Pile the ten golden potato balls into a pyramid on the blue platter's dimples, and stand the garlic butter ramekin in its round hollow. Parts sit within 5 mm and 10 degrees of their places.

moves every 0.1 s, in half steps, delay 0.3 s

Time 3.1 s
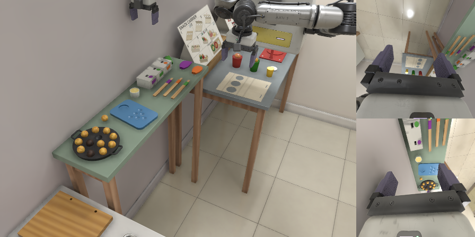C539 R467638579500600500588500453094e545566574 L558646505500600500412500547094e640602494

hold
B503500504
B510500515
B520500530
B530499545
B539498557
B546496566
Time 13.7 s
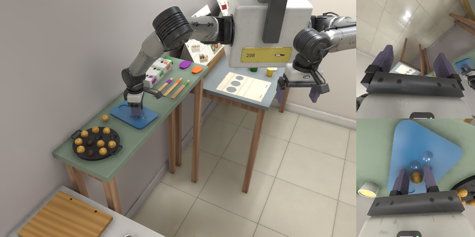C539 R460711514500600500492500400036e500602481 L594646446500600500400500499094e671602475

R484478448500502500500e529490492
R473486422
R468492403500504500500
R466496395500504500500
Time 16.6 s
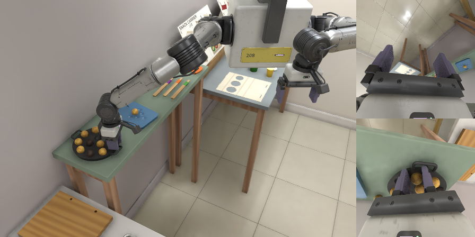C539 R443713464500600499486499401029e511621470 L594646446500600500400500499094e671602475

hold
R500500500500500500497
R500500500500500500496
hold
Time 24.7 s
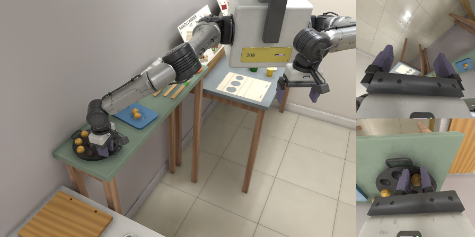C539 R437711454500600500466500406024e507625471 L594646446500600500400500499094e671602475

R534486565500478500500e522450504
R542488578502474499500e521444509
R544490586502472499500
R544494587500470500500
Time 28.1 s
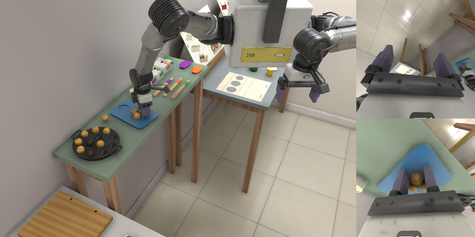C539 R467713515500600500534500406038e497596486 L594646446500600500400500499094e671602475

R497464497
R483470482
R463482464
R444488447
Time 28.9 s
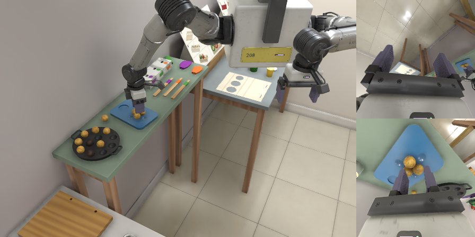C539 R458704506501600500534500406038e503593484 L594646446500600500400500499094e671602475

R428498426
R426500427e477546490
R427502429e470546496
R427504429e466554497
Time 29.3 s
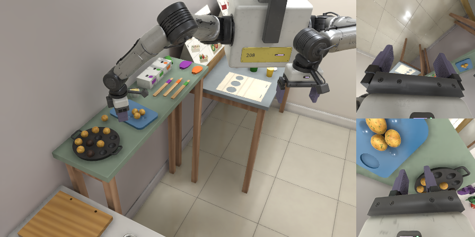C539 R443703490501600501534500406038e502604479 L594646446500600500400500499094e671602475

R427506429e461560500
R426508427e454562506
R427510431e448564514
R435512437
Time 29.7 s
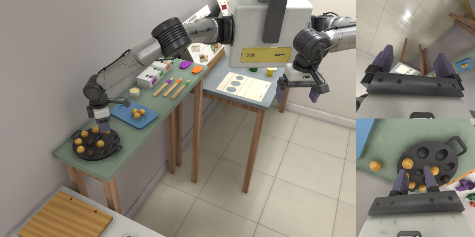C539 R428703475501600501534500406038e495615478 L594646446500600500400500499094e671602475

R444512447
R460510461
R475510476
R489506489
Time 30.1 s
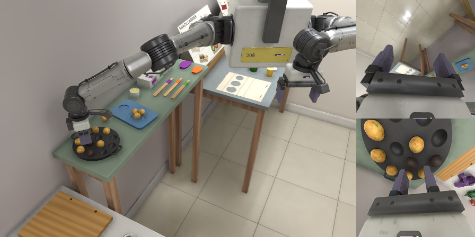C539 R414705461501600501534501406038e485629481 L594646446500600500400500499094e671602475

hold
R498500499
hold
hold
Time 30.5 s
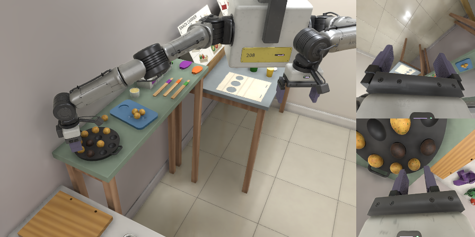C539 R409707456501600501534500406038e481634484 L594646446500600500400500499094e671602475

hold
hold
R501512502
R501524502
R501530502
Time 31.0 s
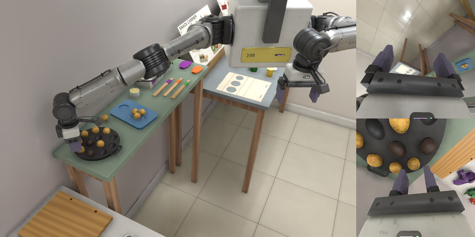C539 R409707456500600500534500406038e481634484 L594646446500600500400500499094e671602475

R500526500501498502497
R500518500501498502496
R501510498
R499504498500500500497
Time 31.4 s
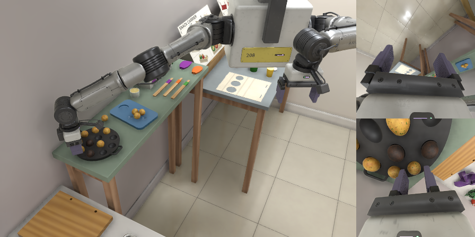C539 R409712457500600500534500406038e481637484 L594646446500600500400500499094e671602475

hold
R500500500500500500497
hold
hold
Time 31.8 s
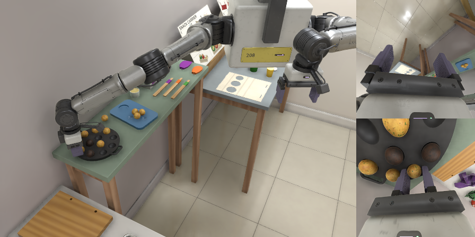C539 R409714457500600500535501406031e481639484 L594646446500600500400500499094e671602475

hold
R500500500500500500497
R500500500500500500496
hold
hold
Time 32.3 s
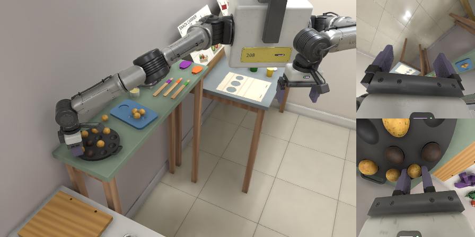C539 R409714457500600500535501406027e481639484 L594646446500600500400500499094e671602475

hold
hold
hold
R501500502
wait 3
R500490500
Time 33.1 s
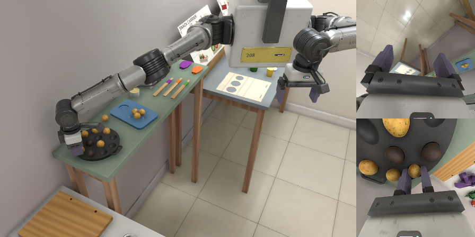C539 R409714457500600500535501406024e481638484 L594646446500600500400500499094e671602475

R500478500
R500462500e502468499
R503454503
R516462521
R534476543
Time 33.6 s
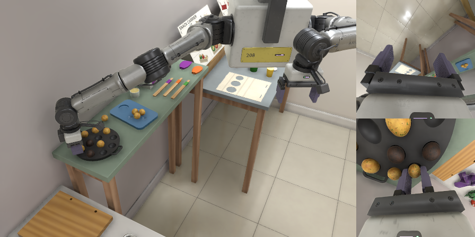C539 R409711457500600500535501406024e481635483 L594646446500600500400500499094e671602475

R553486565
R563488578e546422487
R567490586
R569494587
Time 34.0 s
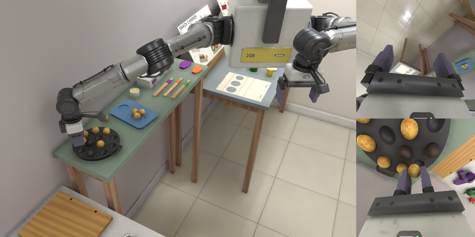C539 R414703463499600500535500406024e489623480 L594646446500600500400500499094e671602475

R569498587
R570500589e520442513
R568504589
R567506586
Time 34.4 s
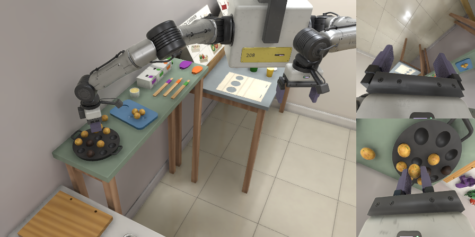C539 R426702478499600500535500406024e495611479 L594646446500600500400500499094e671602475

R562508576
R553510565
R537510546
R522510529
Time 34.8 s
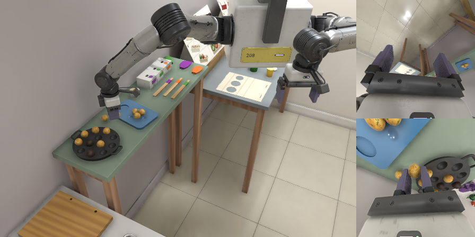C539 R442702499499600500535500406024e498598484 L594646446500600500400500499094e671602475

R510506514
R503502505
hold
hold
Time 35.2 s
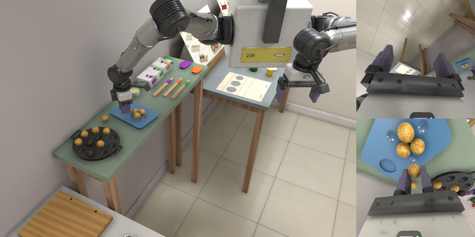C539 R449704508500600500535500406024e497595486 L594646446500600500400500499094e671602475

R499516498499502498500e485504506
R499530498e477512506
R498536501e476518502
R500532500e481518499
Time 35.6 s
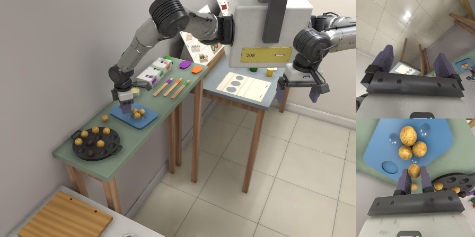C539 R449706508500600500534500406024e496595487 L594646446500600500400500499094e671602475

R500522500e486512502
R500512500498500501513e492506502
Re498502501
R500500500500500500500
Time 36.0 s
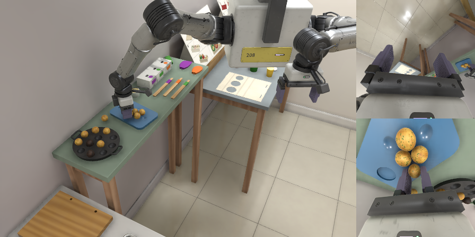C539 R449712508500600500534500406024e491599487 L594646446500600500400500499094e671602475

hold
hold
hold
hold
